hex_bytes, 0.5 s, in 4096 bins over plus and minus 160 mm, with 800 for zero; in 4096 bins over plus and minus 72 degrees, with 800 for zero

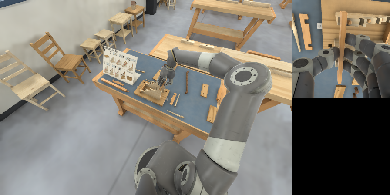R 153 665 569, -8 100 4, -89 -9 44, 2, tips 0 -14 175, 30 12 178, 0 11 178, -30 11 178. Base. Camera 869, 0 84 54, 100 0 0

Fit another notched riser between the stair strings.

7FE8097B8800800800FFF8008008008007F1806800800800800800800800800800
